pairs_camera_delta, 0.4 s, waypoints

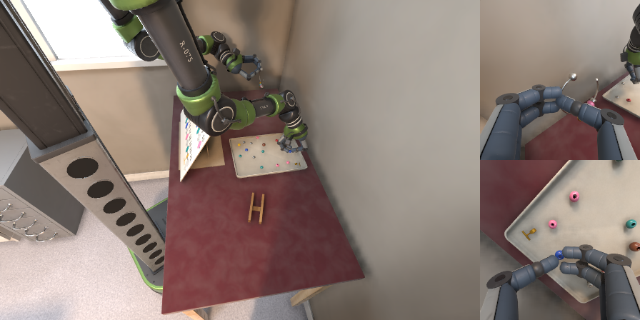R 216 -38 947, 0 65 76, -90 -33 28, 2, tips 0 -10 129, 12 11 131, -12 6 129. L 90 -398 984, 97 26 -1, -25 95 -18, 0, tips 0 3 129, 12 -6 132, -12 -6 132. Base. Camera 732, 2 -64 -77

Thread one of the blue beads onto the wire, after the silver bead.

R: position x=-1 y=-5 z=-1 rotation rx=-0.5 ry=-0.5 rz=-0.9 grip=-2 thumb thumb_x=+0 thumb_y=+3 thumb_z=-2 index index_x=+0 index_y=-4 index_z=-2 middle middle_x=+0 middle_y=+0 middle_z=-1 | L: position x=+0 y=+0 z=+0 thumb thumb_x=+0 thumb_y=-6 thumb_z=-4 index index_x=+0 index_y=+6 index_z=-4 middle middle_x=+0 middle_y=+6 middle_z=-4 | base forward=+0 left=+0 turn_left=+0.0
